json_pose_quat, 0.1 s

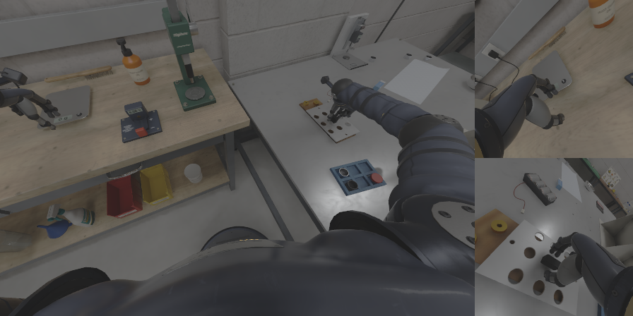R 593 -595 789, 0 0 -100, 23 -97 0, 39, tips 15 19 124, 24 74 125, 6 73 125, -10 40 66, -21 40 59. L 594 503 984, 0 0 -100, -96 -26 0, 45, tips 15 -17 124, 23 -76 125, 6 -77 126, -10 -40 66, -22 -39 59. Base. Camera 117 -13 1357, 50 -10 -86, -19 -98 0
{"right": {"position": [0.593, -0.595, 0.789], "rotation": [0.000, -0.993, -0.118, 0.001], "gripper": 0.039, "thumb": [0.015, 0.019, 0.124], "index": [0.024, 0.074, 0.125], "middle": [0.006, 0.073, 0.125], "ring": [-0.010, 0.040, 0.066], "little": [-0.021, 0.040, 0.059]}, "left": {"position": [0.594, 0.503, 0.984], "rotation": [0.001, 0.795, -0.607, 0.001], "gripper": 0.045, "thumb": [0.015, -0.017, 0.124], "index": [0.023, -0.076, 0.125], "middle": [0.006, -0.077, 0.126], "ring": [-0.010, -0.040, 0.066], "little": [-0.022, -0.039, 0.059]}, "base": [0.000, 0.000, 0.000]}

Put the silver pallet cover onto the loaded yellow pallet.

{"right": {"position": [0.593, -0.595, 0.790], "gripper": 0.034, "thumb": [0.015, 0.023, 0.124], "index": [0.024, 0.070, 0.125], "middle": [0.006, 0.069, 0.125], "little": [-0.022, 0.040, 0.058]}, "left": {"position": [0.594, 0.504, 0.984], "thumb": [0.015, -0.016, 0.125], "little": [-0.021, -0.039, 0.059]}}
